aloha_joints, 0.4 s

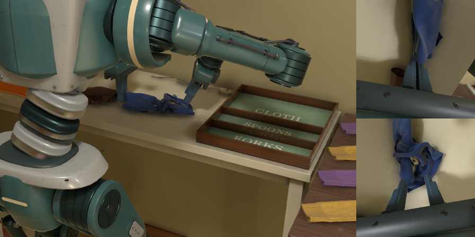R joints 55 52 -72 104 85 -64 -63, 433 -155 57, 2 45 -89, 95 26 16, 34. L joints 70 23 -95 99 71 -81 -15, 400 45 28, -1 0 -100, -100 6 1, 2. Torso joints 376. Base. Camera -886 -650 719, 82 33 -46, 38 -93 1
[1.230, 0.397, -1.659, 1.725, 1.236, -1.413, -0.263, 0.02, 0.958, 0.915, -1.262, 1.819, 1.482, -1.114, -1.096, 0.31, 0.376, 0.000, 0.000, 0.000]

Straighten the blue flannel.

[1.230, 0.397, -1.659, 1.725, 1.236, -1.413, -0.264, 0.00, 0.942, 0.938, -1.253, 1.821, 1.506, -1.098, -1.113, 0.31, 0.376, 0.000, 0.000, 0.000]
